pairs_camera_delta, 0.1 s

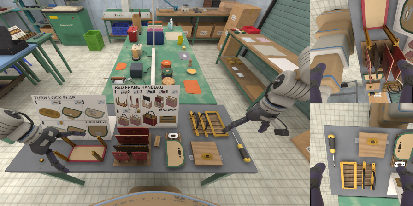R 361 111 482, 0 67 75, -100 0 0, 126, tips 0 -74 146, 0 74 147. L -336 200 494, 41 60 69, 6 -77 64, 126, tips 0 75 146, 0 -74 147. Base. Head 0 48. Camera 735, 0 -67 -74

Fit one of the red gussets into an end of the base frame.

R: position x=+0 y=+0 z=+0 rotation rx=+0.0 ry=-0.1 rz=+0.0 thumb thumb_x=+0 thumb_y=+0 thumb_z=+0 index index_x=+0 index_y=+0 index_z=+0 | L: position x=+14 y=-1 z=+8 rotation rx=-2.6 ry=-4.1 rz=+3.7 | base forward=+0 left=+0 turn_left=+0.0
